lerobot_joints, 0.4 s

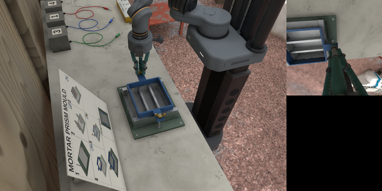R joints 41 -71 22 129 -8 34 -18, 420 37 111, -1 0 -100, 63 -78 -1, 19. Torso joints 814. Base. Camera 670 805 894, -21 -61 -77, -95 31 1
{"j1.pos": 40.8, "j2.pos": -70.6, "j3.pos": 22.0, "j4.pos": 129.3, "j5.pos": -8.2, "j6.pos": 34.2, "j7.pos": -18.5, "grip.pos": 15, "t1.pos": 814.0, "forward.pos": 0.0, "left.pos": 0.0, "turn_left.pos": 0.0}

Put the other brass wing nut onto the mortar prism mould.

{"j1.pos": 40.7, "j2.pos": -70.7, "j3.pos": 21.4, "j4.pos": 129.8, "j5.pos": -8.7, "j6.pos": 33.6, "j7.pos": 25.2, "grip.pos": 0, "t1.pos": 812.0, "forward.pos": 0.0, "left.pos": -0.1, "turn_left.pos": 0.0}
